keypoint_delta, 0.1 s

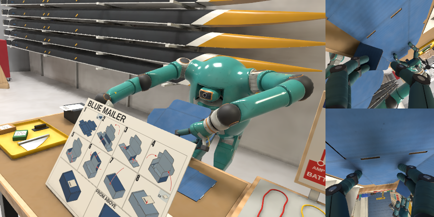R -102 443 822, 57 73 -38, 63 -8 78, 80, tips 0 -49 146, 12 48 147, -12 48 147. L 109 370 767, -54 71 45, -84 -45 -30, 48, tips 0 33 145, 12 -32 146, -12 -31 146. Base. Camera 465, 3 29 96, 99 -10 0

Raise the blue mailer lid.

R501509500502502505496503499t500500500i500495501m500500500 L499501499504502502496498499t500500500i500501500m500500501
